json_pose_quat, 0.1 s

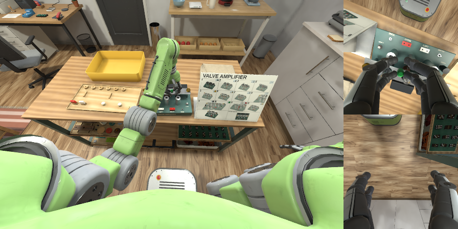R 217 -594 868, 0 0 -100, 100 3 0, 126, tips 18 -74 147, 18 74 147, -18 74 147, -18 -74 147. L 568 16 957, 0 -8 -100, -32 94 -7, 12, tips 18 14 147, 18 -14 147, -18 -15 147, -18 15 147. Base. Camera 101 1 1473, 52 2 -86, 4 -100 0
{"right": {"position": [0.217, -0.594, 0.868], "rotation": [0.000, 0.696, 0.718, -0.001], "gripper": 0.126, "thumb": [0.018, -0.074, 0.147], "index": [0.018, 0.074, 0.147], "middle": [-0.018, 0.074, 0.147], "ring": [-0.018, -0.074, 0.147]}, "left": {"position": [0.568, 0.016, 0.957], "rotation": [0.005, 0.162, -0.986, 0.039], "gripper": 0.012, "thumb": [0.018, 0.014, 0.147], "index": [0.018, -0.014, 0.147], "middle": [-0.018, -0.015, 0.147], "ring": [-0.018, 0.015, 0.147]}, "base": [0.000, 0.000, 0.000]}

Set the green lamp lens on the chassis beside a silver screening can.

{"left": {"position": [0.566, -0.013, 0.956], "rotation": [0.033, 0.094, -0.995, 0.021], "gripper": 0.013, "middle": [-0.018, -0.009, 0.145], "ring": [-0.018, 0.008, 0.144]}}
